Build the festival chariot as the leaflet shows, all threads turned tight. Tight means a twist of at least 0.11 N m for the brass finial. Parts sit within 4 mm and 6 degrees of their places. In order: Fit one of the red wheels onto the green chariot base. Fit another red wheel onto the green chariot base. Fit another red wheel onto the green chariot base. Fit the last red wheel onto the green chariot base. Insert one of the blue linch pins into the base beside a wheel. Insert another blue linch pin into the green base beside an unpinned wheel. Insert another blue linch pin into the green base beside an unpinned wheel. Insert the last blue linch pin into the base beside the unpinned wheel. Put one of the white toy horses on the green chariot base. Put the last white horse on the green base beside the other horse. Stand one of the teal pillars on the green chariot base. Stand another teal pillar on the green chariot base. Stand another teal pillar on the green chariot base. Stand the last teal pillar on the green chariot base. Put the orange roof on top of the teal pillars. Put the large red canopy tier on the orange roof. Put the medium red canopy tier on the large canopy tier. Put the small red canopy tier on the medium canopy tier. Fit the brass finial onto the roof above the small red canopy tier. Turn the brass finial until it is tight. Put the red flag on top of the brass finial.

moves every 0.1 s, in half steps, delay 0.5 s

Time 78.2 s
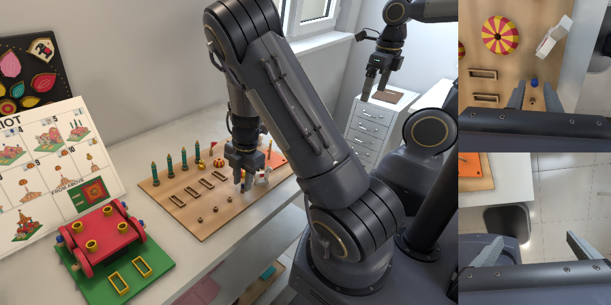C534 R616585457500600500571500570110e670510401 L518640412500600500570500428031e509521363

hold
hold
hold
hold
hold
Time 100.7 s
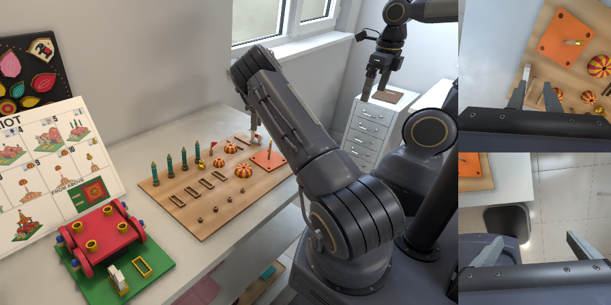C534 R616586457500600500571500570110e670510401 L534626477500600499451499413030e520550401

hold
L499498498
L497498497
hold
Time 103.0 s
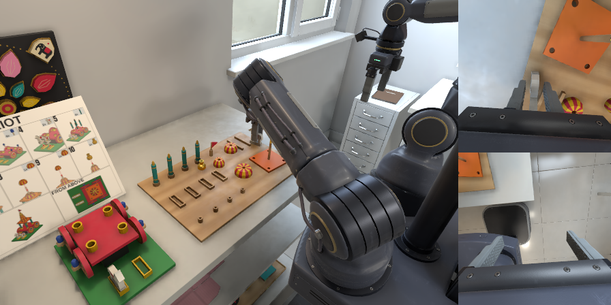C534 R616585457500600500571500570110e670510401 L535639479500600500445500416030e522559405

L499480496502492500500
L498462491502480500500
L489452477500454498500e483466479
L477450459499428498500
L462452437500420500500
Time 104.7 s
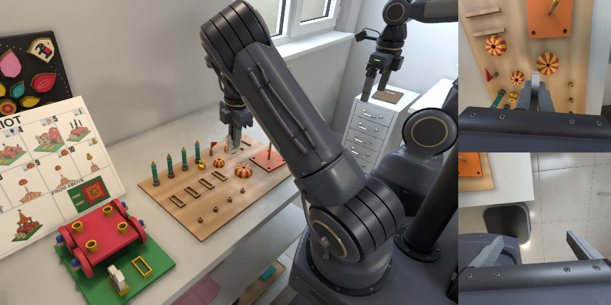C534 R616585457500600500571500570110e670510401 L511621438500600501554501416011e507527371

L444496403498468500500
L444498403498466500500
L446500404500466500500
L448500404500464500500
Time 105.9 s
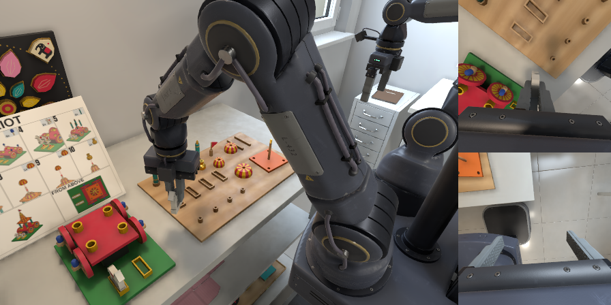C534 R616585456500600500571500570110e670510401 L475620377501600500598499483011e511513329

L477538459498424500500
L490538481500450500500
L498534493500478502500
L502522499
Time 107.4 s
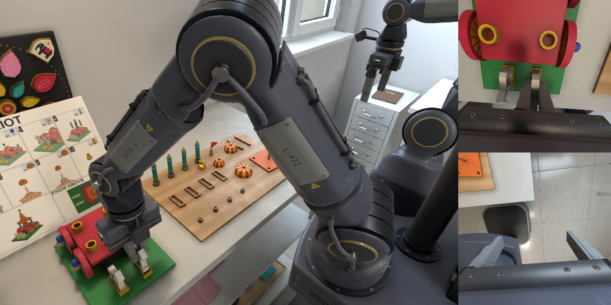C534 R616585456500600500571499570110e670510401 L458634349500600500571500570011e505517326

L502512500
L502512499
L500514498
L500512498
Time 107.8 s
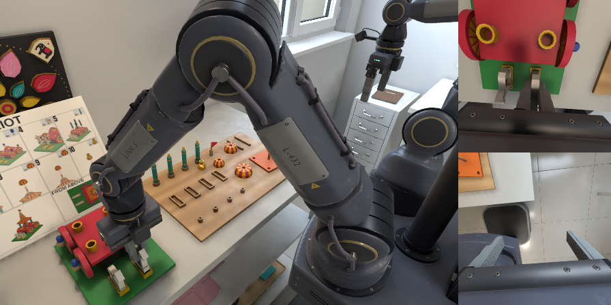C534 R616585456500600500571499570110e670510401 L459635349500600500571500570011e505517326

L502508499
hold
hold
L502502499500500500510
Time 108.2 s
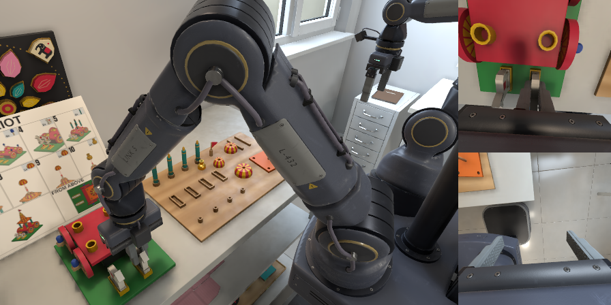C534 R616585456500600500571499570110e670510401 L459637350500600500572500570011e503518327

L502502499500500500509
hold
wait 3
L500486500
L500464500
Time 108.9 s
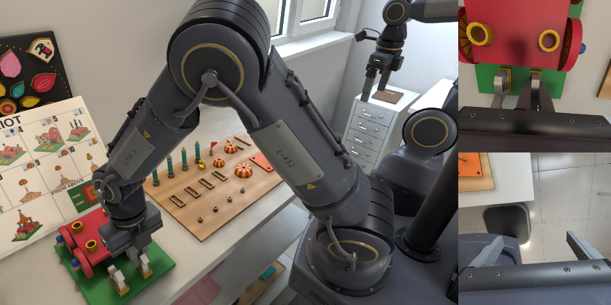C534 R616585456500600500571499570110e670510401 L459639350500600500572500570011e502519327

L501446502500500500512
L503432505
L500432523
L497436551
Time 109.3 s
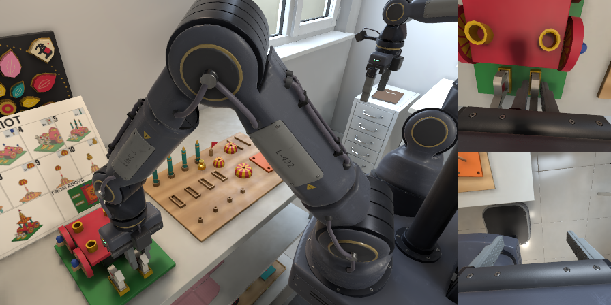C534 R616585456500600500571499570110e670510401 L459639349500600500572500570020e502519327

L495452577
L493464593e485508525
L493476599e477514535
L492488603
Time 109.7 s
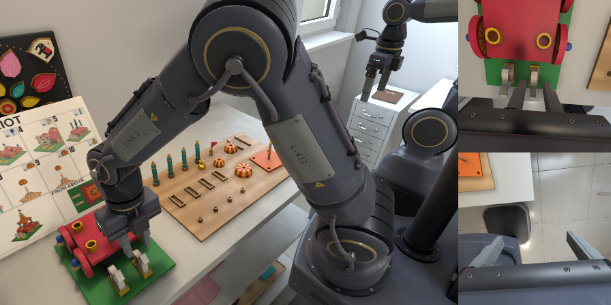C534 R616585456500600500571499570110e670510401 L459627350500600500571500570032e508515325

L493498608
L493504608
L494508606
L494510606502500500500
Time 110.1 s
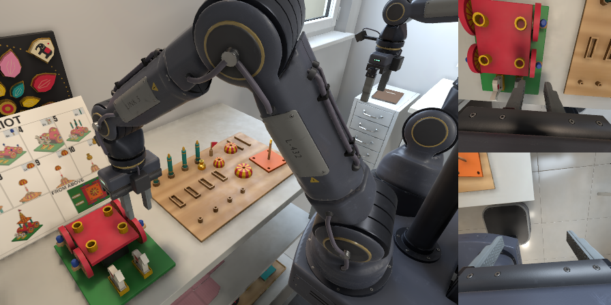C534 R616585456500600500571499570110e670510401 L457617368500600500572500570032e509514328

L492510603
L493510599
L494508587
L496506565
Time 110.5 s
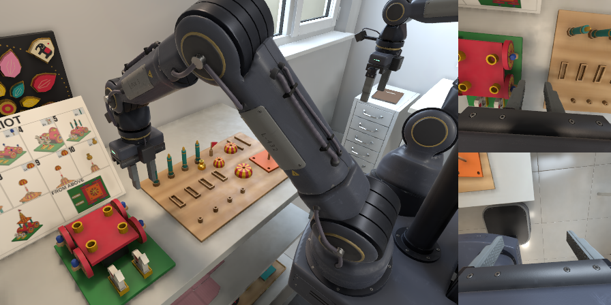C534 R616585456500600501571499570110e670510401 L455617392500600499571500570032e503518341

L499502537
L499500512
hold
hold
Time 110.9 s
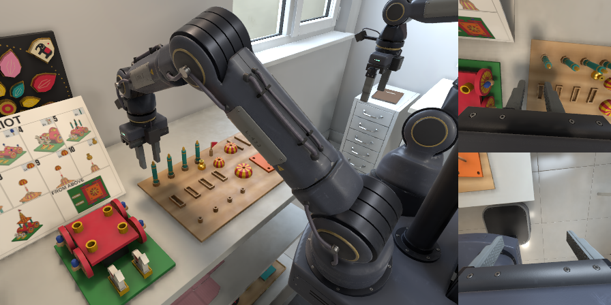C534 R616585457500600501571499570110e670510401 L454619414501600500571500570032e498527356

hold
hold
hold
hold
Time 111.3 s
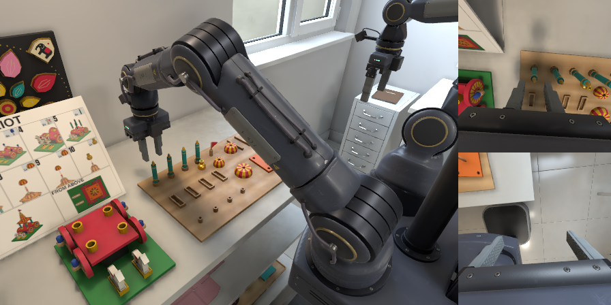C534 R616585456500600500571499570110e670510401 L453620421500600500571500570032e497532363

L501498496
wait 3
L500510500
L500524500
L500536500
L502544499
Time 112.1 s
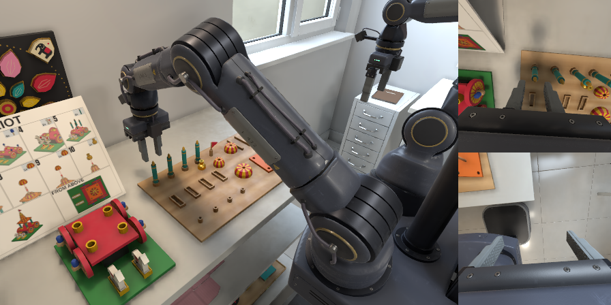C534 R616585457500600500571499570110e670510401 L453620421500600500571500570032e497532363

L502548499
L500544500
L500534500
L500522500
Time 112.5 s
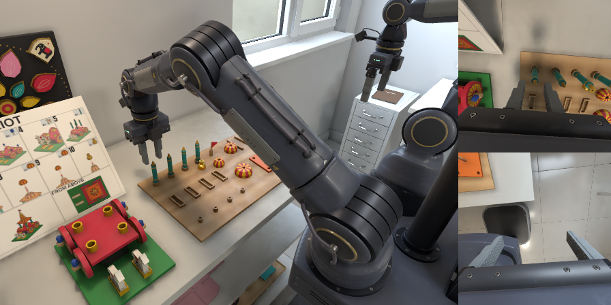C534 R616585457500600500571499570110e670510401 L453624421500600500571500570032e497533364

L502510499
L500502498
hold
L500498498500500500468
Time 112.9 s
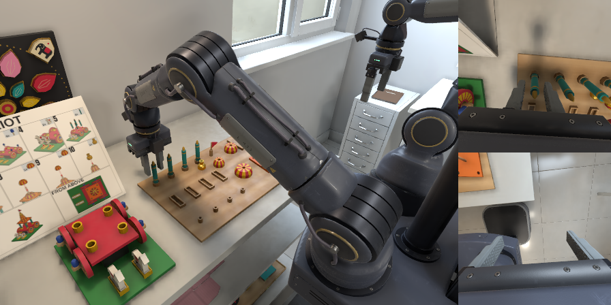C534 R616585457500600500571499570110e670510401 L453634421500600500571500570032e494537366

hold
hold
hold
hold
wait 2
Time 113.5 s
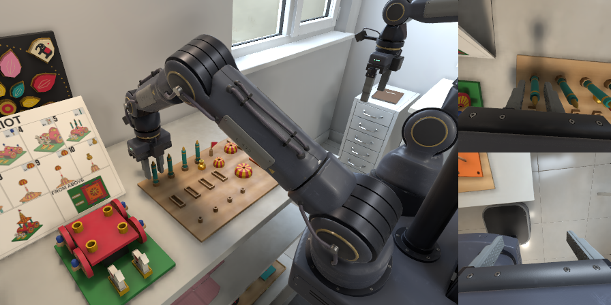C534 R616585456500600500571499570110e670510401 L453636421500600500571500570032e494538367

hold
L500480498
L498458491
L485444469
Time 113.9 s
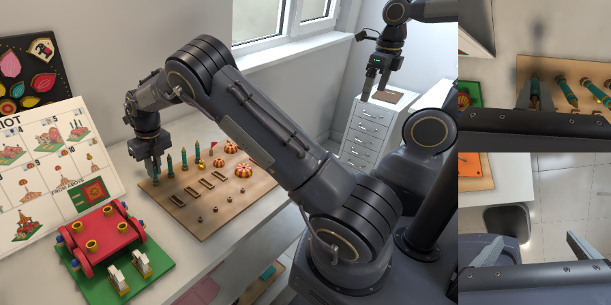C534 R616585457500600500571499570110e670510401 L453636421500600500571500570013e494538367

L471440445
L459444426
L455452416
L452462412
L451468409
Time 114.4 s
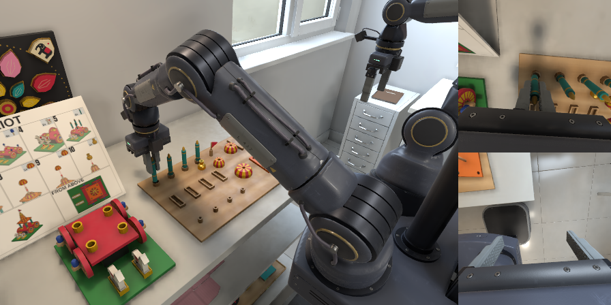C534 R616585457500600500571499570110e670510401 L452631420500600500572500570013e495536365

L451474409
L451478409
L449482407
L449484407
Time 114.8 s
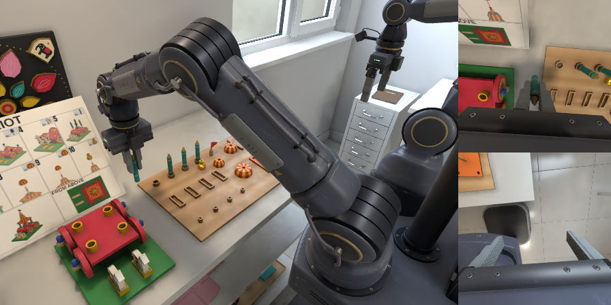C534 R616585456500600500571500570110e670510401 L443619404500600500571500570013e495530355

L451488409
L457496419
L473512446
L489524479
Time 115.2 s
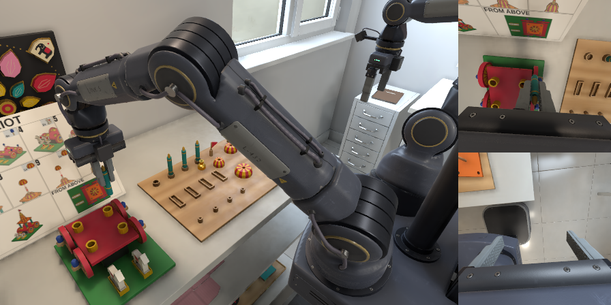C534 R616585456500600500571499570110e670510401 L432614385501600500572499570013e493528344

L499516496
hold
L502498500
hold
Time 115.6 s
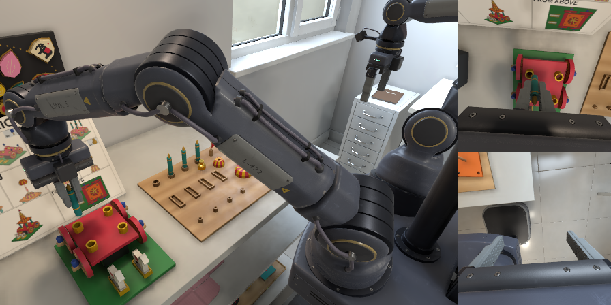C534 R616585456500600500571499570110e670510401 L422613366501600500571499570013e491530337

L502500500
L502504499
L502508499500502502500
L502510499
L502510500
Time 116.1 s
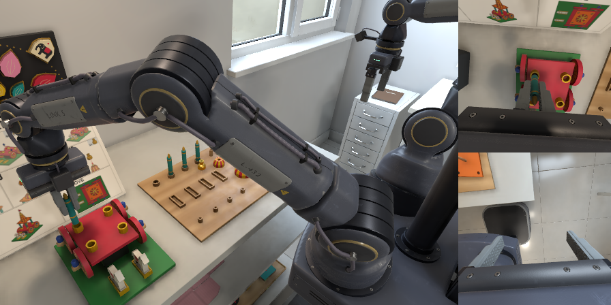C534 R616585456500600500571499570110e670510401 L421616365500600500571500570013e489532336

L502512500
L502516500
L500520500
L500512498
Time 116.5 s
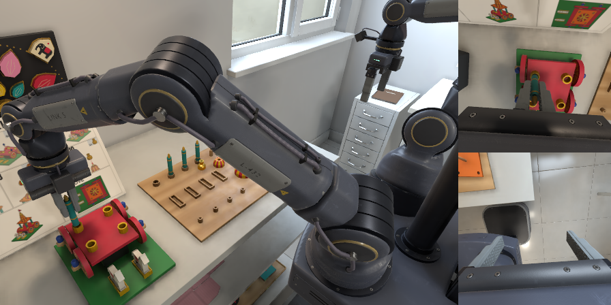C534 R616585456500600500571499570110e670510401 L421618365500600500572500569013e489532336

L502506499
hold
hold
L500502500500500500510
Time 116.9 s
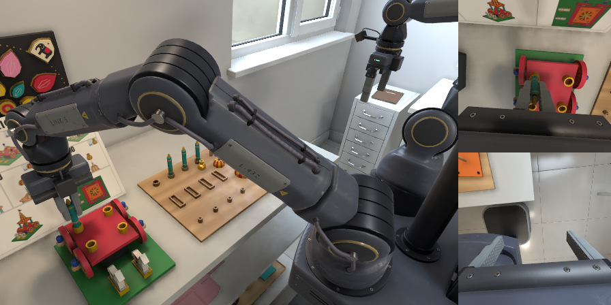C534 R616585456500600500571499570110e670510401 L421621365500600499572500569013e488533337

L500502500500500500509
hold
hold
hold
L502498499
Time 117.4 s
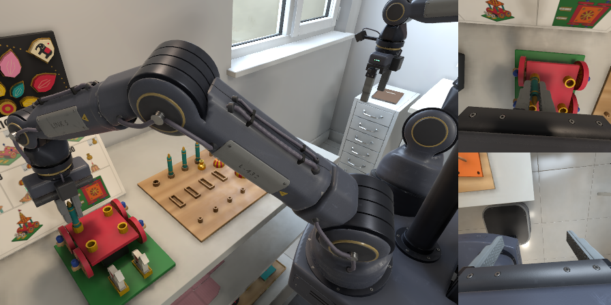C534 R616585456500600500571499570110e670510401 L421622365500600500572500569013e488534337

L502494499
L502476499
L502456499
L502438499
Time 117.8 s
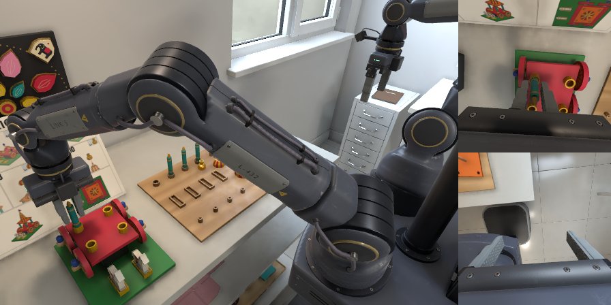C534 R616585456500600500571499570110e670510401 L421622365500600500572500569022e488534337

L505430503500500500510
L515446520
L528470542
L543496565
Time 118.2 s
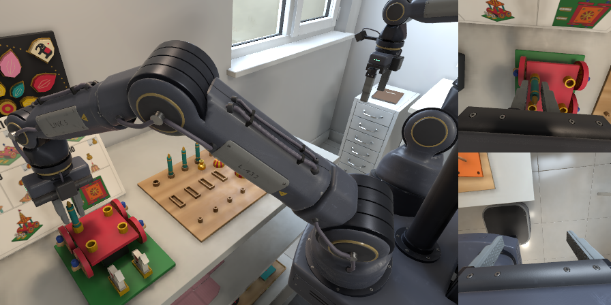C534 R616585456500600500571499570110e670510401 L421621365500600500572500569022e488533337

L552508579
L557516585
L557520585
L556522587
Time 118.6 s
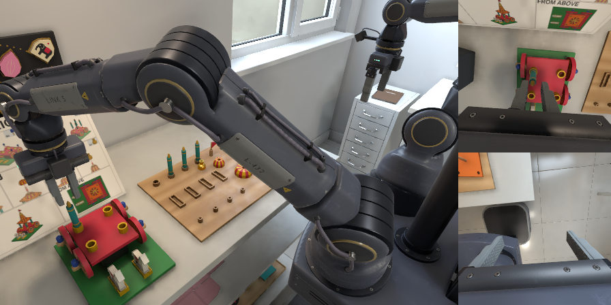C534 R616585456500600500571499570110e670510401 L422608367500600500572500569024e492529336

L556522587e506504534
L558520587
L556518587
L557520585
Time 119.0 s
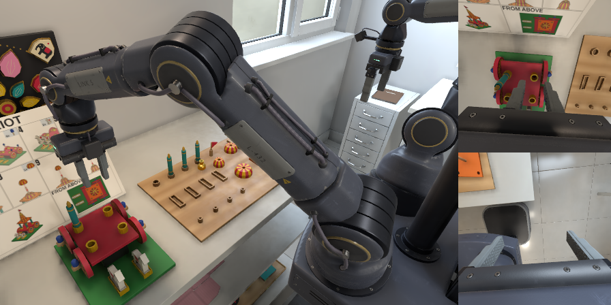C534 R616585456500600500571499570110e670510401 L433609383500600499572501569032e495526342

L557520585
L557518585
L552514579
L539510559
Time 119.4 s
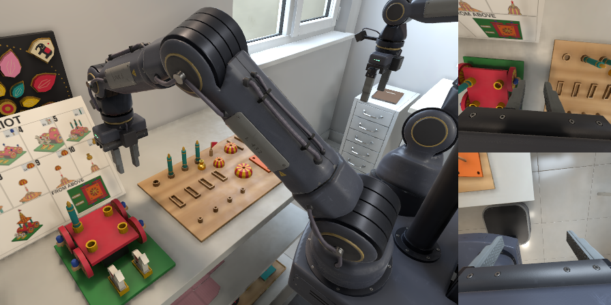C534 R616585456500600500571499570110e670510401 L445614402500600499572501569032e497527351

L527508540
L514502520
hold
hold
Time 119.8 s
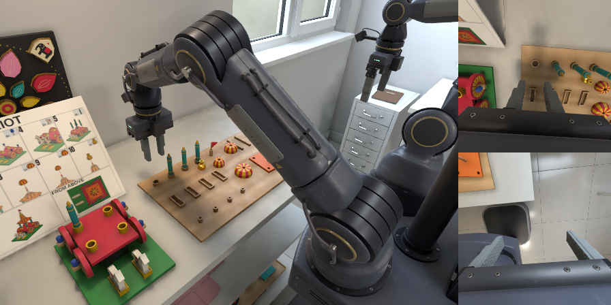C534 R616585457500600500571499570110e670510401 L457619421500600499572501569032e499529362

hold
L500510498
L500524498
L500536498502498500500
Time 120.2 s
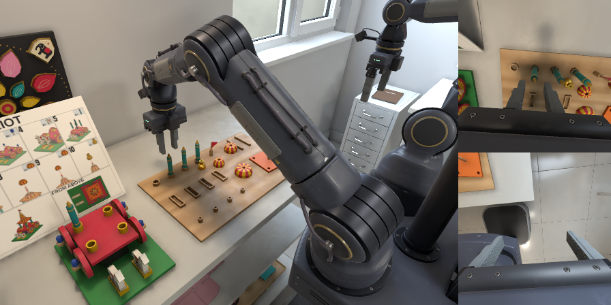C534 R616585457500600500571499570110e670510401 L463621431500600499572501569032e501532369

L500544498
L499546498
L499544498
L500534498
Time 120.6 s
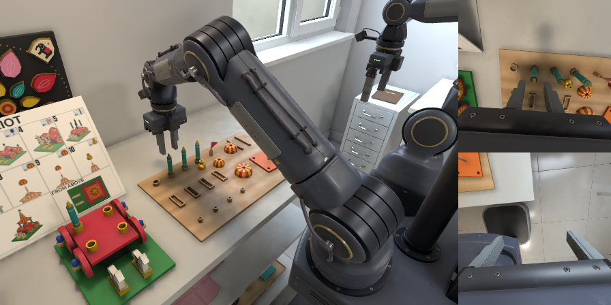C534 R616585457500600500571499570110e670510401 L463622431500600500572500569032e501532369

L500522498
hold
L500502498
hold
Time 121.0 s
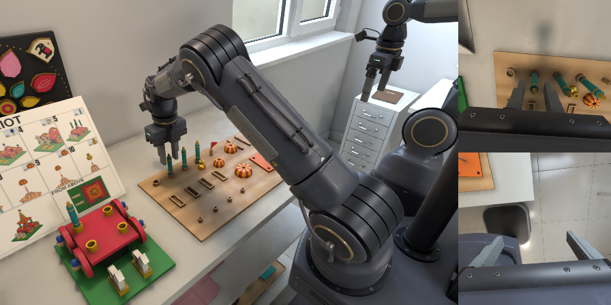C534 R616585457500600500571499570110e670510401 L463632431500600500571500570032e499535371

L500498498500500498468
hold
hold
hold
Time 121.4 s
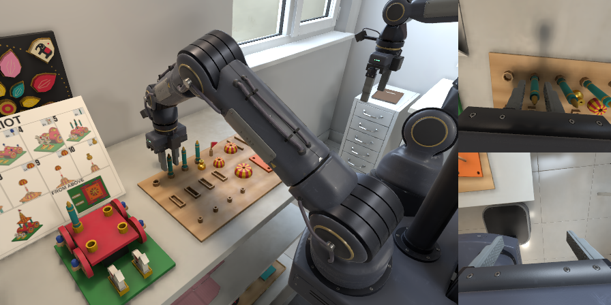C534 R616585457500600500571499570110e670510401 L463636431500600500571500570032e498538372

hold
hold
hold
hold
L500480498
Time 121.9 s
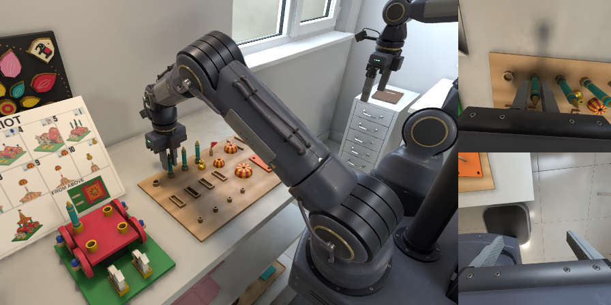C534 R616585457500600500571499570110e670510401 L463636431501600500571499570013e497538372

L498458493
L488442474
L477434451
L468436432
L461444424
L457456417
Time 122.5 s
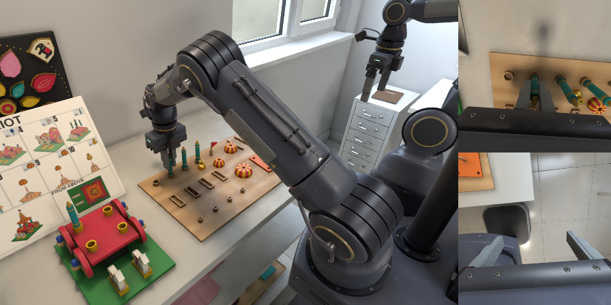C534 R616585457500600500571499570110e670510401 L463635431501600500571499570013e498537372

L454462412
L453472410
L455478410
L455484410
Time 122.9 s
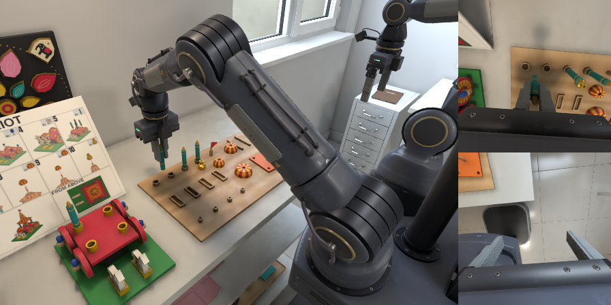C534 R616585457500600500571500570110e670510401 L458621422500600501571499570013e499530363

L455488410
L455498410500500502500
L459510419
L474522448
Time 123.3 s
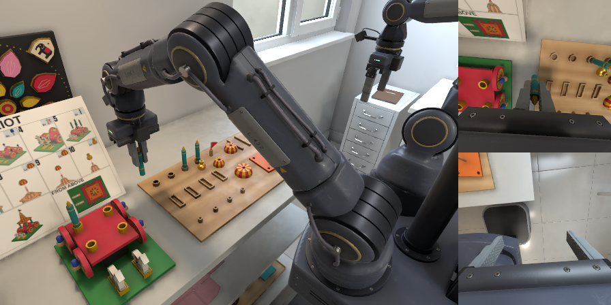C534 R616585456500600500571500570110e670510401 L448613403501600501571499570013e498525350

L490528481
L500520498
hold
hold
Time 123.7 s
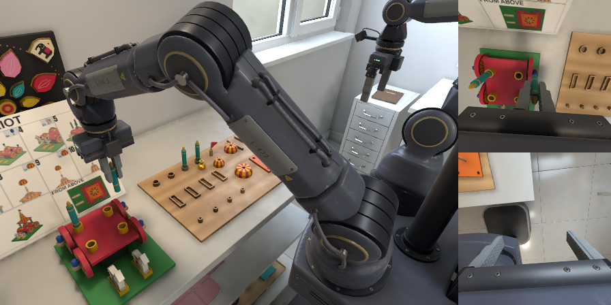C534 R616585456500600500571499570110e670510401 L438611384500600501572499570013e497524341

hold
hold
hold
hold
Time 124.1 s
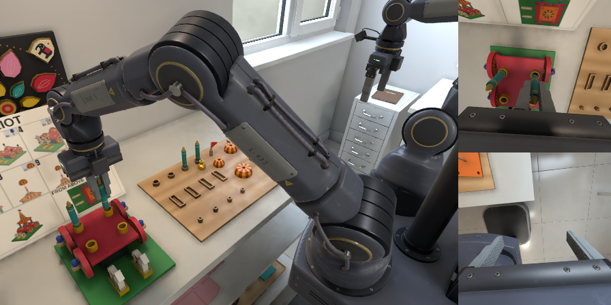C534 R616585457500600500571499570110e670510401 L434616377500600500572500570013e495526339

L502498500
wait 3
L502504500
L502510500
L500512498
L500510498
L502512499
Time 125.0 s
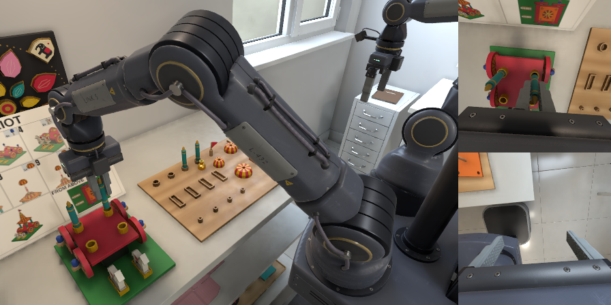C534 R616585456500600500571499570110e670510401 L434616377500600501572500570013e495526339

L502514499
L500514498
L502512499
L502506499
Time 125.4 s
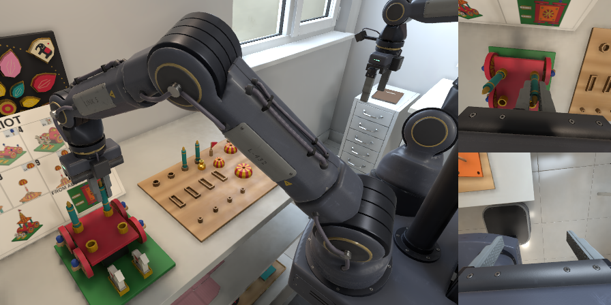C534 R616585456500600500571499570110e670510401 L434618377500600501572500570013e495526339

hold
hold
L502502500500500500510
L502502500500500500509
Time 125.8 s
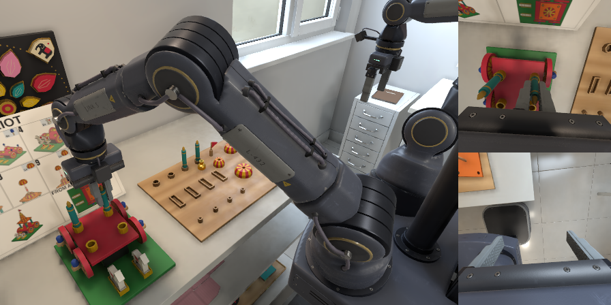C534 R616585456500600500571499570110e670510401 L434622377500600501572500570013e494527340

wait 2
L502488499
L502468499
L500448498
L500434498
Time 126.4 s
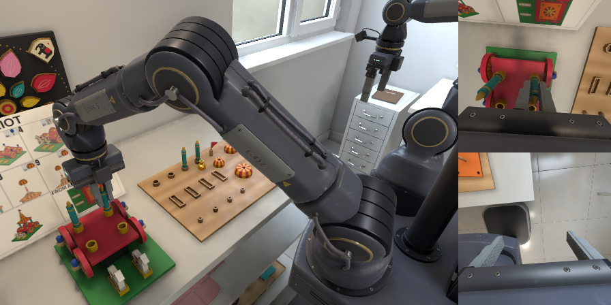C534 R616585456500600500571499570110e670510401 L434622378500600500572500570021e493528340

L508438508500500500510
L518456525
L529480549
L542500569
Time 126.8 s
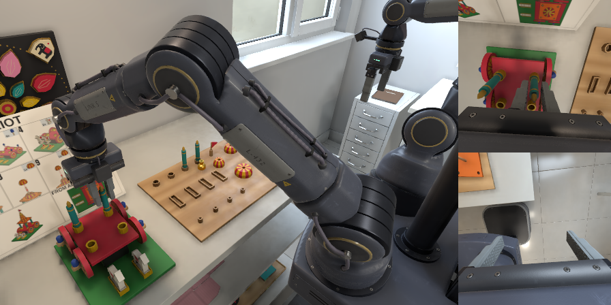C534 R616585456500600500571499570110e670510401 L434620378500600500571500570022e494527340

L552514579e503502530
L555518584
L553520584
L553522584
